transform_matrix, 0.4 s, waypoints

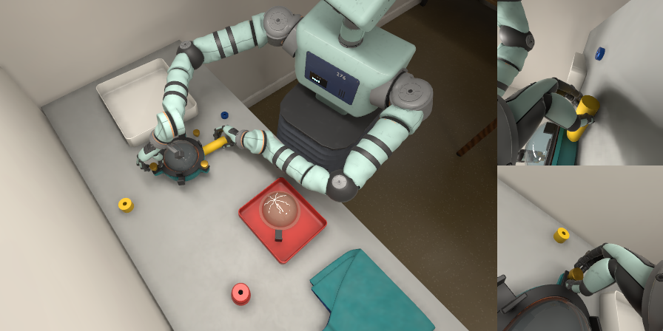R 652 -279 87, 0 0 -100, 86 -51 0, 26, tips 15 21 104, 18 59 106, 3 59 106. L 410 -214 23, 36 -39 -84, 19 92 -35, 25, tips 14 -20 104, 19 -58 105, 5 -58 105. Base. Camera 816 268 979, -37 -31 -88, -66 75 1
right matrix: 0.513 0.859 -0.002 0.652 0.859 -0.513 0.004 -0.279 0.002 -0.004 -1.000 0.087; gripper: 0.026; thumb: 0.015 0.021 0.104; index: 0.018 0.059 0.106; middle: 0.003 0.059 0.106
left matrix: -0.912 0.191 0.364 0.410 0.035 0.918 -0.395 -0.214 -0.409 -0.347 -0.844 0.023; gripper: 0.025; thumb: 0.014 -0.020 0.104; index: 0.019 -0.058 0.105; middle: 0.005 -0.058 0.105
base: 0.000 0.000 0.000

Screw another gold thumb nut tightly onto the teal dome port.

right matrix: -0.327 0.945 -0.002 0.651 0.945 0.327 0.005 -0.280 0.005 0.000 -1.000 0.086; gripper: 0.034; thumb: 0.013 0.017 0.104; index: 0.018 0.063 0.105; middle: 0.003 0.062 0.106
left matrix: -0.914 0.182 0.363 0.412 0.028 0.920 -0.391 -0.214 -0.405 -0.347 -0.846 0.022; gripper: 0.010; thumb: 0.024 -0.072 0.066; index: 0.016 -0.019 0.082; middle: 0.004 -0.034 0.094
